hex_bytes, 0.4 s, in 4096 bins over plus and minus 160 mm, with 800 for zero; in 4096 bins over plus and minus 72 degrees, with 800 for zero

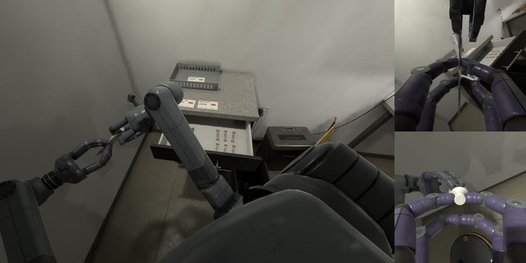R -289 481 397, -75 65 -10, 33 50 80, 12, tips 22 -16 154, 22 16 155, -22 7 154, -22 -7 154. L -362 529 383, 67 2 74, 61 56 -56, 0, tips 22 7 176, 22 -11 176, -22 -8 175, -22 8 175. Camera 812, 0 75 66, 100 0 0

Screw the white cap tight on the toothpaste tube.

7FF7C280C80480394DFFF800800800800800800800800800800800800800800800800800800FFF800800800800800800800800800800800800
